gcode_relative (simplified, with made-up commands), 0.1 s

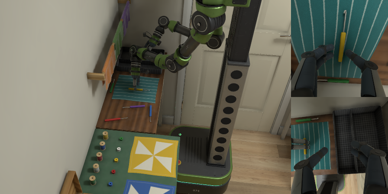R 437 -222 162, 50 0 -87, 0 -100 0, 59, tips 0 -39 145, 12 37 147, -12 37 147. L 472 -23 34, 0 0 -100, -1 100 0, 28, tips 0 23 146, 12 -22 147, -12 -22 146. Base. Camera 181 1669 1506, 10 -73 -68, -99 -13 0

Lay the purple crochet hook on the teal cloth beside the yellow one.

T1 G91 G1 X0.0 Y0.0 Z0.0 A0.0 B0.0 C0.0 S59.0
T2 G91 G1 X-2.6 Y11.1 Z5.4 A0.0 B0.0 C1.0 S28.6
